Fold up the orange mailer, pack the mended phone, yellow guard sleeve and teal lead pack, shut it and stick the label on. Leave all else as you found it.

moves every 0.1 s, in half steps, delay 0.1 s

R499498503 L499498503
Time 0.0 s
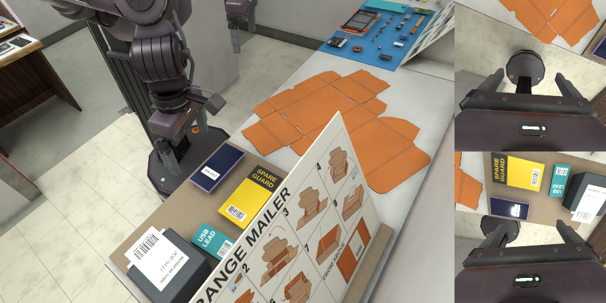C550 R469608342500600500460500408110e401519368 L501607443500600500460500408110e490497512

R499492503 L499494503
R499478503e504482500 L499480503e501484497
R497462504e504466500 L499462503e501466497
R497452504e504456500 L499454503e501458497
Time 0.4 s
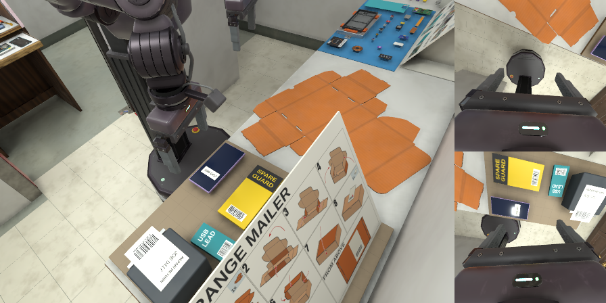C550 R469605342500600500460500408110e401517368 L501604442500600500460500408110e490496512

R497452504e504458500 L497454504e501460497
R499460503e506460499 L499460503e502462495
R499474503e507468496 L499474503e505468491
L499490503e505484491
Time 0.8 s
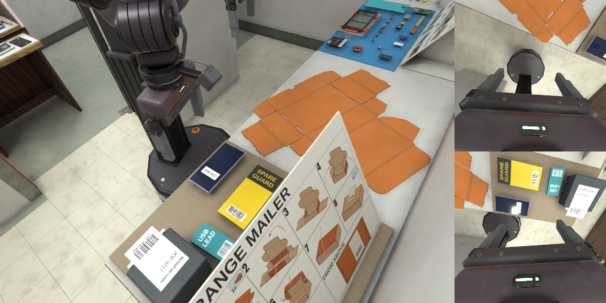C550 R469596342500600500460500408110e401508368 L501594442500600500460500408110e490486513

R499498503
hold
hold
hold
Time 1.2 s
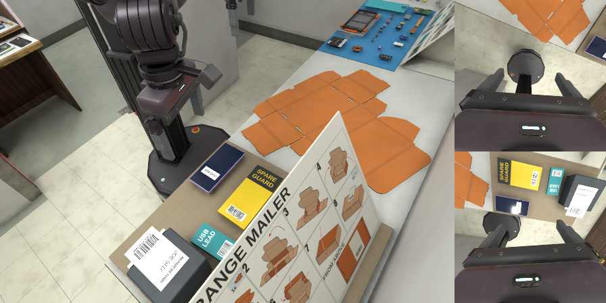C550 R469596342500600500460500408110e401506368 L501594442500600500460500408110e490484512

B500501499
B502505492
B506513481
B510521469
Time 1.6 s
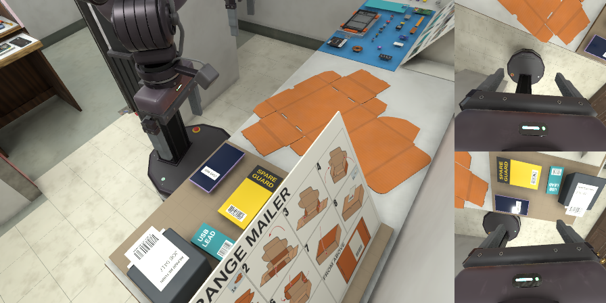C550 R467596342500600500458500409110e400506369 L501594442500600500458500409110e491484512

B513528459
B516534450
B519540442
B522544435
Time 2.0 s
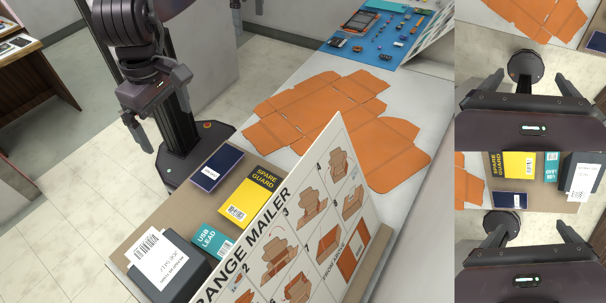C550 R457595347500600500444500417110e395506385 L507594441500600500444500417110e509484511

B524547429
B525549426
B526550424
B526550425
